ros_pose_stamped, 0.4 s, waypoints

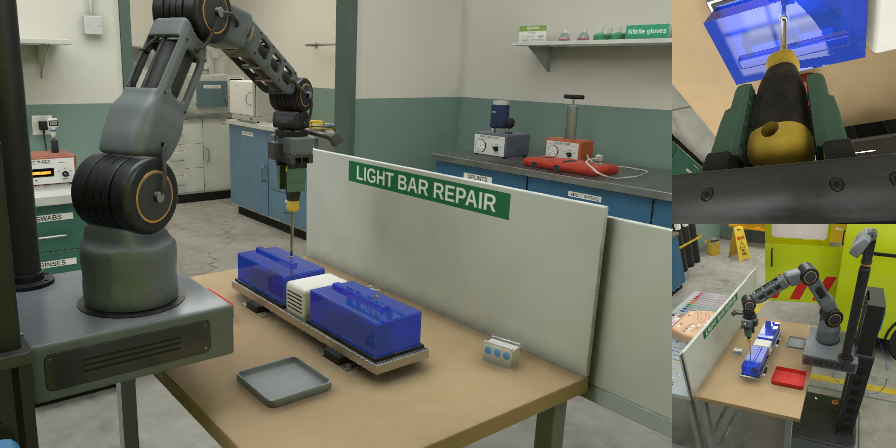R 483 223 267, 0 0 -100, -7 -100 0, 33. Base. Camera -241 -952 513, 57 79 -23, 81 -58 2
pose: {position: {x: 0.4827, y: 0.2231, z: 0.2665}, orientation: {x: -0.999, y: 0.033, z: -0.001, w: 0.001}}
gripper: {position: 0.0327}
base: {forward: 0.0000, left: 0.0000, turn_left: 0.000}

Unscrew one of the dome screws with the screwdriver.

pose: {position: {x: 0.4828, y: 0.2232, z: 0.2648}, orientation: {x: -0.901, y: -0.435, z: -0.002, w: 0.001}}
gripper: {position: 0.0164}
base: {forward: 0.0007, left: 0.0000, turn_left: -0.001}
